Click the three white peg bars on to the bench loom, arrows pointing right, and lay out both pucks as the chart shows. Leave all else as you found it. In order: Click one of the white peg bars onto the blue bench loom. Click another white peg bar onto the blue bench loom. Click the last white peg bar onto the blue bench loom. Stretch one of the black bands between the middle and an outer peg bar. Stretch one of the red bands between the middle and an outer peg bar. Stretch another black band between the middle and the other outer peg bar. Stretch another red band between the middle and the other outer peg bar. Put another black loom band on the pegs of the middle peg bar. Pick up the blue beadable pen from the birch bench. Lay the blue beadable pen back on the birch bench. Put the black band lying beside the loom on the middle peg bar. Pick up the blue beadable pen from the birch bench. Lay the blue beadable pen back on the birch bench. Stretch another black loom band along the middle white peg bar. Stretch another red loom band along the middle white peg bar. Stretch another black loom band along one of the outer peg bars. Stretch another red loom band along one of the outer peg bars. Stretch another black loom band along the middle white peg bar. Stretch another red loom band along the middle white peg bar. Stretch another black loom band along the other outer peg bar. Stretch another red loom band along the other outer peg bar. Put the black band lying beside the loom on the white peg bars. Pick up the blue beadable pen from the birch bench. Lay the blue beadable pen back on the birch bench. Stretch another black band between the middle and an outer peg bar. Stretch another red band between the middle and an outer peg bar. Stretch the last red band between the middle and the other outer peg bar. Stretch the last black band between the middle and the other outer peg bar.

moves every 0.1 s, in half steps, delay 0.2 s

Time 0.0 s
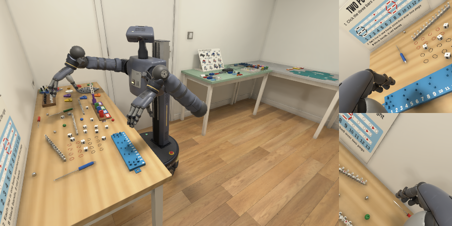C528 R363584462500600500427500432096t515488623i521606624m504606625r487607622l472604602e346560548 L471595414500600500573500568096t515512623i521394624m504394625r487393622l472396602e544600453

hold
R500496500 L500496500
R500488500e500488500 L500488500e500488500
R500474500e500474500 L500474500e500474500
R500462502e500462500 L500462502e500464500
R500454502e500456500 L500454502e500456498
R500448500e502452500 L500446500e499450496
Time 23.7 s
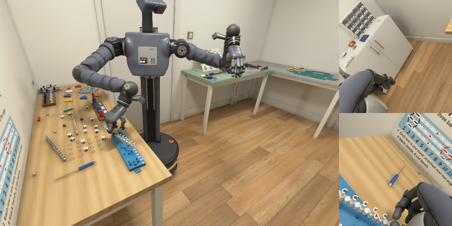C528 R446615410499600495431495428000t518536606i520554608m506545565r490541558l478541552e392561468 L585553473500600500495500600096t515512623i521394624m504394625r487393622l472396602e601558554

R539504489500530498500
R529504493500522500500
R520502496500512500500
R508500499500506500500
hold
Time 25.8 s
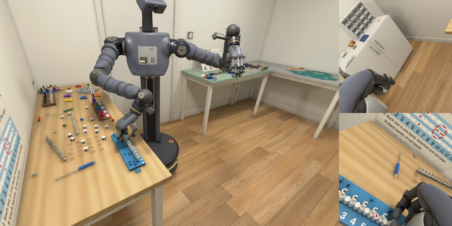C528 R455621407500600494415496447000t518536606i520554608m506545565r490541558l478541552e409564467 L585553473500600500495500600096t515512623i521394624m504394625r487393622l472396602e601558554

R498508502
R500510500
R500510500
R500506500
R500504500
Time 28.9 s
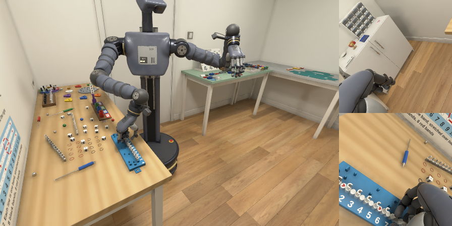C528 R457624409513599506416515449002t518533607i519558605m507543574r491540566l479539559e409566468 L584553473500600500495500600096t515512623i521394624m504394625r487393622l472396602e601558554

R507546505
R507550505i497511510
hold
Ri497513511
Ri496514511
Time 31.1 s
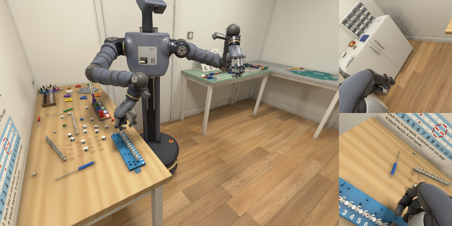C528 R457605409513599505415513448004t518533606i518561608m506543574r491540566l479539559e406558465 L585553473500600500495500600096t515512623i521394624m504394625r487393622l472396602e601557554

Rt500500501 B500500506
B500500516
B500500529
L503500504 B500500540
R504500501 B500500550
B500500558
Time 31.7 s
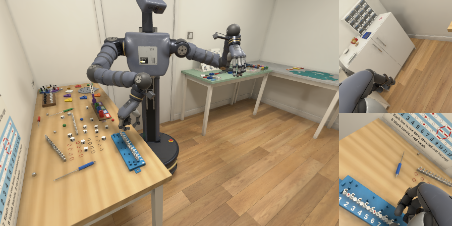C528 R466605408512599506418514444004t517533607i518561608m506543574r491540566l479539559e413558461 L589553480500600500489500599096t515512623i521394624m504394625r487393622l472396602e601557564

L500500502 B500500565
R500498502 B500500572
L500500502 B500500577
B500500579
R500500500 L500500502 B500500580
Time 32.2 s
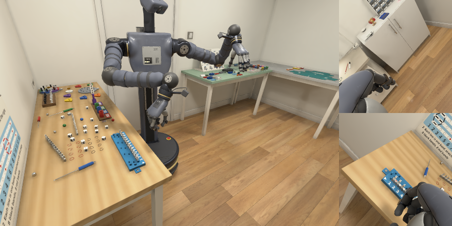C528 R502605413511599509434513426004t517533607i518561608m506543574r491540566l479539559e440558451 L606553511500600500466500594096t515512623i521394624m504394625r487393622l472396602e597558598

B500500580
B500500578
B500500573
B500500567
B500500560
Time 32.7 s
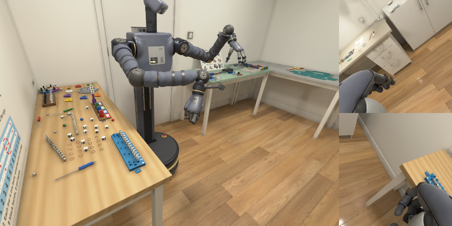C528 R545605430508599511458513410004t517533607i518561608m506543574r491540566l479539559e474558449 L615553555500600500441500580096t515512623i521394624m504394625r487393622l472396602e582558634

L498500498 B500500551
R498500498 B500500541
L499500496 B500500530
B500500519
R497502496 B501500508
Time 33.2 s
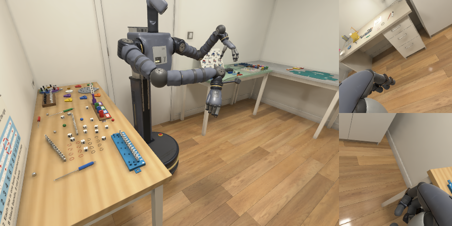C528 R569605448505599512476513404004t517533607i518561608m506543574r491540566l479539559e494558453 L614553584500600500426500567096t515512623i521394624m504394625r487393622l472396602e568558653

L499500496 B506500502
B515500499
R502502498 B527500499
B538500500
B548500500
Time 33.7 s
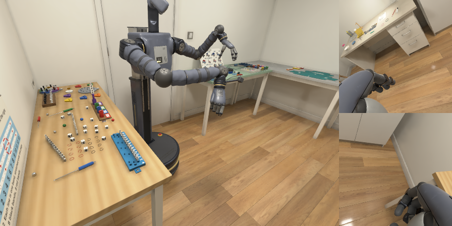C528 R573605449505599512478513403004t517533607i518561608m506543574r491540566l479539559e497558451 L615553586500600500425501566096t515512623i521394624m504394625r487393622l472396602e568558653

B556500500
B562500500
B566500500
B568500500
B567500500
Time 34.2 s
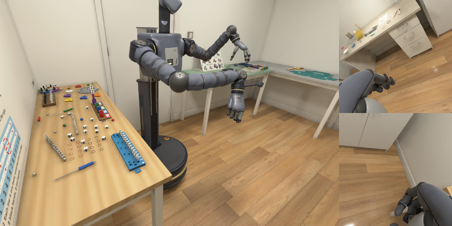C528 R595605429505599512478513403004t517533607i518561608m506543574r491540566l479539559e522558429 L638553566500600500425500566096t515512623i521394624m504394625r487393622l472396602e594558631

B565500501
B561500501
B555500500
B547500500
B538500500
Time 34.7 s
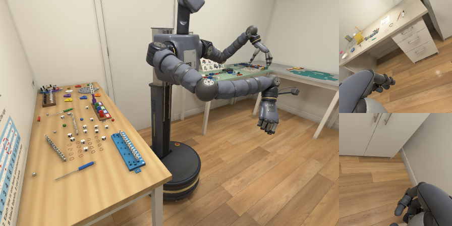C528 R622605407505599513478513403004t517533607i518561608m506543574r491540566l479539559e548558407 L664553543500600500424500566096t515512623i521394624m504394625r487393622l472396602e619558609

R496496503 B527500500
B516500500
B505500499
B500500494
B499500485
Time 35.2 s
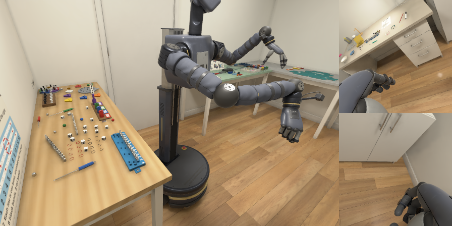C528 R634606396505599513478514403004t517533607i518561608m506543574r491540566l479539559e557558399 L676553533500600500425500566096t515512623i521394624m504394625r487393622l472396602e628558601

B500500474
B500500465
R499502496 L501500494 B500500457
R496500499 B500500450
B500500443
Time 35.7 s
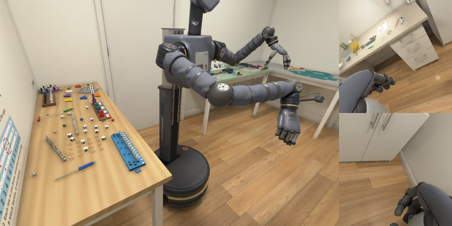C528 R623605388506599512470513405004t517533607i518561608m506543574r491540566l479539559e546558396 L677553521500600500430500572096t515512623i521394624m504394625r487393622l472396602e637558591

R498500498 B500500436
B500500430
B500500426
L498498498 B500500422
R498498500 B500500419
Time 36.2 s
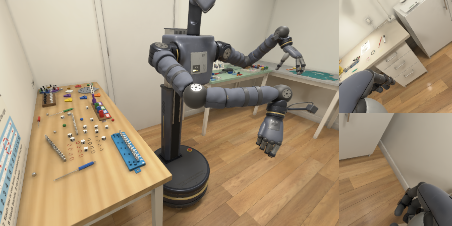C528 R593605369509599510450513415004t517533607i518561608m506543574r491540566l479539559e518558395 L675553486500600500448500586096t515512623i521394624m504394625r487393622l472396602e653557562

B500500417
R498500500 B500500416
B500500416
B500500418
B500500420
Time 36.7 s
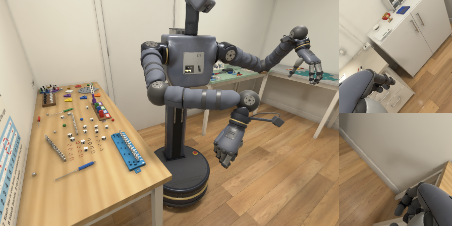C528 R552605357511599508429513431004t517533607i518561608m506543574r491540566l479539559e490558401 L663553447500600500473500596096t515512623i521394624m504394625r487393622l472396602e662557530

B500500423
B500500428
B500500434
B500500439
B500500446
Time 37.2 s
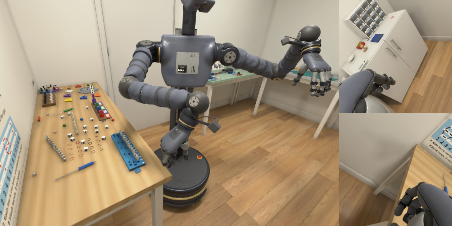C528 R503605357513599504411513457004t517533607i518561608m506543574r491540566l479539559e455558419 L636553407500600500505500600096t515512623i521394624m504394625r487393622l472396602e661557484

R502498500 B500500454
L502500502 B500500462
B500500470
R502500500 B500500479
B500500489
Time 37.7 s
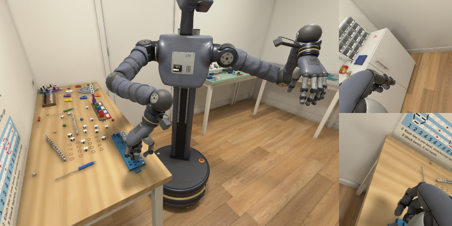C528 R476605363514599501405514473004t517533607i518561608m506543574r491540566l479539559e442558432 L617553390500600500522500597096t515512623i521394624m504394625r487393622l472396602e654557462

R504500499 L502500502
hold
hold
hold
hold
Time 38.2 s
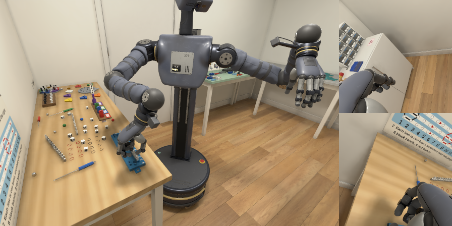C528 R473605364514599501404513476004t517533607i518561608m506543574r491540566l479539559e441558433 L614553387500600500525500597096t515512623i521394624m504394625r487393622l472396602e653558460

R486500503500498500500t500499500i500501500e484490503
R473500507498496502500e469480506
R452498513499494504500
R432500517499490506500
R412500520498488509500
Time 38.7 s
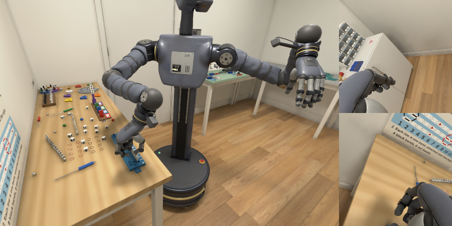C528 R469605365512599501404512474005t517532607i518562608m506543574r491540566l479539559e435556435 L614553387500600500525500597096t515512623i521394624m504394625r487393622l472396602e653558460

R403500524498486509500
R397500527498484509500e422492551
R397500525498484509500e425486554
R397500525498486511500e431484557
R397500525498486511500e436486561
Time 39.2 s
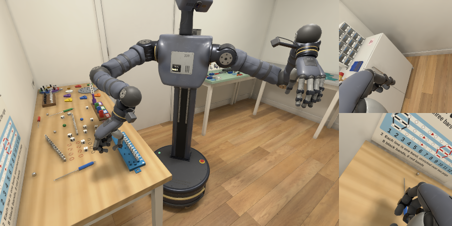C528 R444605371505600500407504462005t517532607i518562608m506543574r491540566l479539559e415554447 L614553387500600500525500597096t515512623i521394624m504394625r487393622l472396602e653558460

R399502527498484509500e441496566
R400502529498484509500
R401506534497484507500
R404512540497484507500
R409516547499484504500
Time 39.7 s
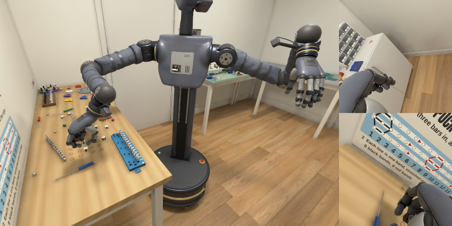C528 R417606378496600498414496450005t517532607i518562608m506543574r491540566l479539559e399552465 L614553387500600500525500597096t515512623i521394624m504394625r487393622l472396602e653558460

R412522553498482502500
R413524557500482500500
R413526559500482500500e470478583
R415526558500482500500
R417526558500482500500
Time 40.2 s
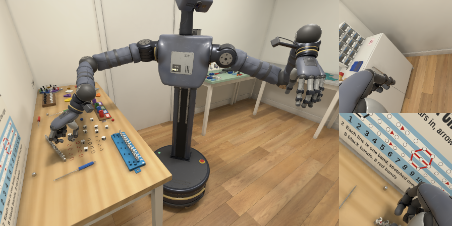C528 R393611391494600496423493436005t517532607i518562608m506543574r491540566l479539559e389549487 L613553387500600500525500597096t515512623i521394624m504394625r487393622l472396602e653558460

R425524554500484498500
R435520546498486500500
R453514533500490500500
R471510520500494500500
R487504508500496500500
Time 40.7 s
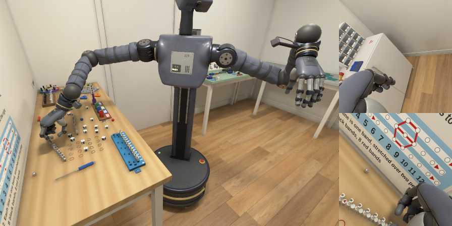C528 R373617405495600495433493426005t517532607i518562608m506543574r491540566l479539559e386545503 L613553387500600500525500597096t515512623i521394624m504394625r487393622l472396602e653558460

hold
hold
hold
R499508494t500501500i500499500
R498518488
R499528482
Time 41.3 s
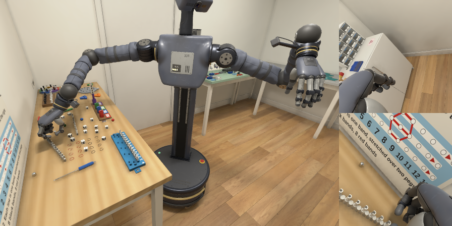C528 R370618406495600495435493424005t517532607i518562608m506543574r491540566l479539559e386545504 L613553387500600500525500597096t515512623i521394624m504394625r487393622l472396602e653558460

R498532480
R498530488500498500500
R499524496
R500518500
R502512500
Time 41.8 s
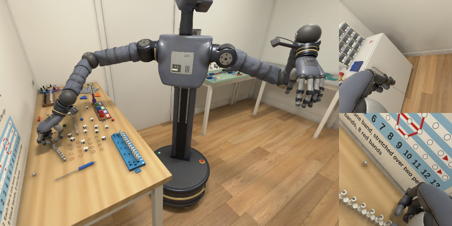C528 R369625403496600495436493424004t517533607i518561608m506543574r491540566l479539559e387549499 L613553387500600500525500597096t515512623i521394624m504394625r487393622l472396602e653558460

R500506500
hold
hold
R500500500t500503500i500496500
Rt500504500i500495500
Ri500495500
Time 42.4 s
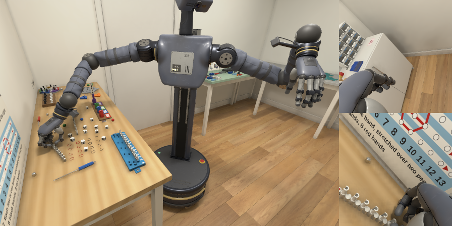C528 R370628402495600495436493424004t517533607i518561608m506543574r491540566l479539559e387550498 L614553387500600500525500597096t515512623i521394624m504394625r487393622l472396602e653558460

Ri501495500
Rt500502500i501495500
Rt500498499i500499499
Rt500500498i500498498m500500499l500500499
Rt500502497i500498497m500500497r500500497l500500497
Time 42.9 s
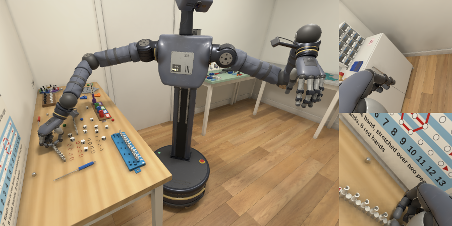C528 R370627402495600495436493424000t517537607i519554609m507543574r491540566l479539559e387550498 L614553387500600500525500597096t515512623i521394624m504394625r487393622l472396602e653558460

Rt501504498i501496498l501500497
Rm500500497r500500497
Rm500500497r500500497l501501498
Rm500500497l500500498
Rm500500497r500500497l500500498
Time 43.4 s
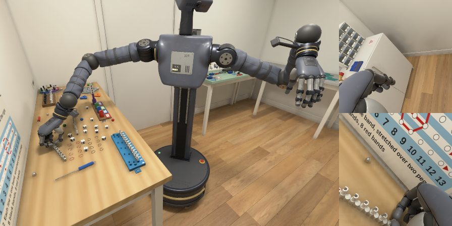C528 R370628402495600495436493424000t518536606i519554607m507543571r491540562l479539556e387550498 L614553387500600500525500597096t515512623i521394624m504394625r487393622l472396602e653558460

hold
R500494500m500500497r499501498l500501498
R500488500
R500482500
R500482500m500501499r500501499l500501499
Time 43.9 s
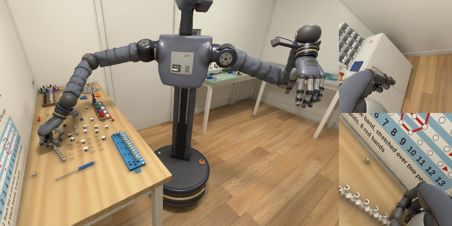C528 R370627402495600495436493424000t518536606i519554607m507544566r490540559l479540553e387549499 L613553387500600500525500597096t515512623i521394624m504394625r487393622l472396602e653558460

R500488500
hold
Rt500503499r500502499
hold
R500498500
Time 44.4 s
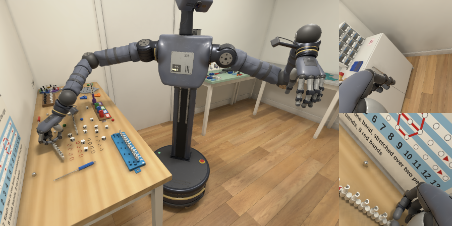C528 R370624402495600495436493424000t518536606i519554607m507544565r490542557l478541552e387549499 L613553387500600500525500597096t515512623i521394624m504394625r487393622l472396602e653558460

R500490500
R502480502
R509472506
R519466513500498500500
R529468513500492500500
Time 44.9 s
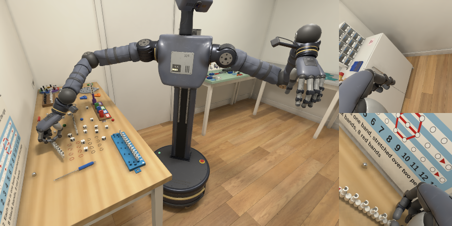C528 R370621403495600495436493424000t518536606i519553607m507544565r490543557l478541552e387547501 L613553387500600500525500597096t515512623i521394624m504394625r487393622l472396602e653558460

R533472512500486500500
R534482506500478500500
R529490501500472500500
R525496493500466498500
R520496488500462498500
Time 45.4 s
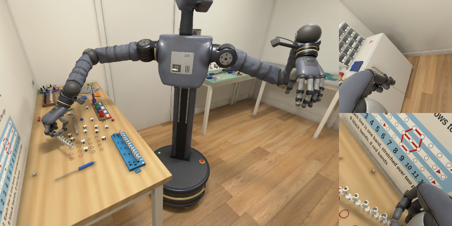C528 R378615405496600494446493416000t518536606i519553607m507544565r490543557l478541552e386544505 L614553387500600500525500597096t515512623i521394624m504394625r487393622l472396602e653558460

R516496485500462500500e499490494
R516496485500462500500
R518494485500462500500
R516496487500462500500
R516496487500462500500
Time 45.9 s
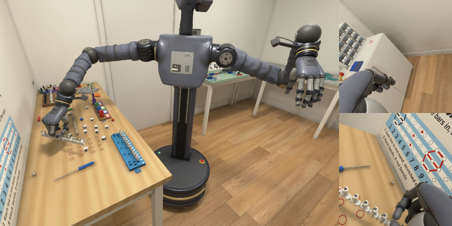C528 R383613402499600493480493402000t518536606i519553607m507544565r490543557l478541552e386542505 L614553387500600500525500597096t515512623i521394624m504394625r487393622l472396602e653558460

R518494487500460500500
R520494486500460500500
R520496486500462500500
R523498490500462500500
R525498491500460500500
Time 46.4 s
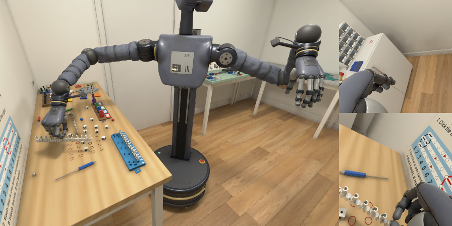C528 R388612398501600493515493401000t518536606i519553607m507544565r490543557l478541552e386544501 L614553387500600500525500597096t515512623i521394624m504394625r487393622l472396602e653558460

R530498495500460500500
R534498496500462500500
R534500498500462500500
R536502499500462500500
R536500497500462500500
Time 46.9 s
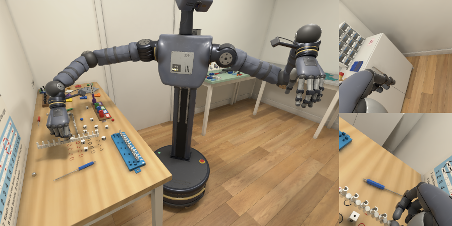C528 R396612396503600494549493413000t518536606i519553607m507544565r490543557l478541552e387547495 L614553387500600500525500597096t515512623i521394624m504394625r487393622l472396602e653558460

R536498497500462500500
R536498497500462500500e506504468
R534500498500462500500
R534500496500462500500
R536500497500462500500
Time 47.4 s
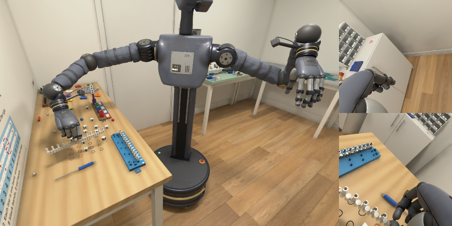C528 R406612396505600495576493435000t518536606i519553607m507544565r490543557l478541552e389549488 L614553387500600500525500597096t515512623i521394624m504394625r487393622l472396602e653558460

R538500499500462500500
R541500501502462500500
R543502502502462500500
R545502504500462500500
R548504507500462502500
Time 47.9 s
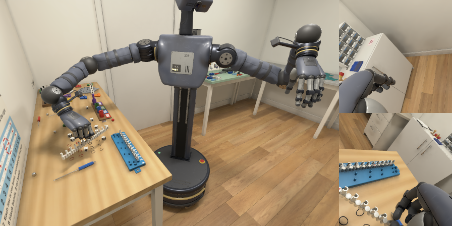C528 R416612396506600498594493466000t518536606i519553607m507544565r490543557l478541552e392552479 L614553387500600500525500597096t515512623i521394624m504394625r487393622l472396602e653558460

R550504509500462502500e513500471
R553504511500462502500e513498469
R553504511500462500500
R553504511500462500500
R550504509500462502500
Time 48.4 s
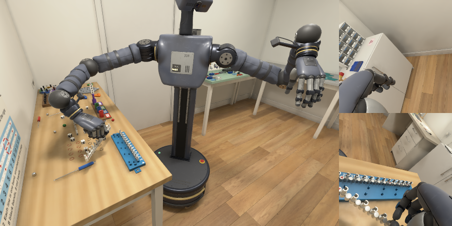C528 R430613398506600500600494500000t518536606i519553607m507544565r490543557l478541552e396553471 L614553387500600500525500597096t515512623i521394624m504394625r487393622l472396602e653558460

R552504509500462502500
R553504511500462500500
R553504511500462500500t500504498i500497499
R550504509500462502500
R546502508500466502500e523498467
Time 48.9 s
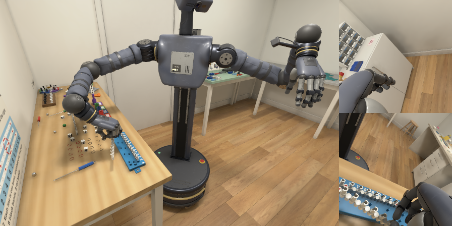C528 R444614401505600501594495535000t518536606i519554607m507544565r490543557l478541552e402555463 L614553387500600500525500597096t515512623i521394624m504394625r487393622l472396602e653558460

R540502507500472502500e520496474
R530502507500480500500
R519502505500486500500
hold
hold
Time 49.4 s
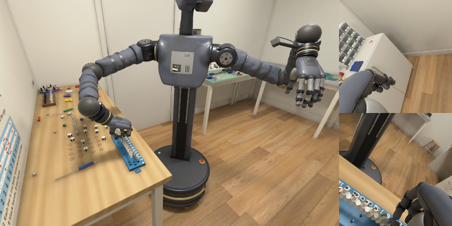C528 R453615403503600502583497556000t518536606i519554608m507544565r490543557l478541552e406555457 L614553387500600500525500597096t515512623i521394624m504394625r487393622l472396602e653557460

hold
R500500500502500498500
R500502502
R500506502503500495500
R500510502503502493500
